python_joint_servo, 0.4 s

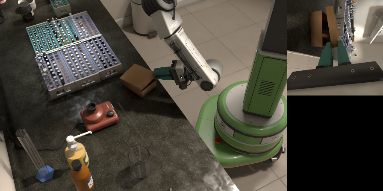R joints -81 79 -137 80 -110 114 77, 362 384 71, 96 4 -29, 29 6 96, 16. Torso joints 591. Camera 61 1265 984, 26 -62 -74, -94 -33 -5
arm.servo_j([-1.422, 1.376, -2.386, 1.395, -1.921, 1.997, 1.350])
arm.gripper.move(0.016)
torso.move(0.591)

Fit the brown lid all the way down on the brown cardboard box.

arm.servo_j([-1.444, 1.335, -2.387, 1.344, -1.933, 1.978, 1.352])
arm.gripper.move(0.015)
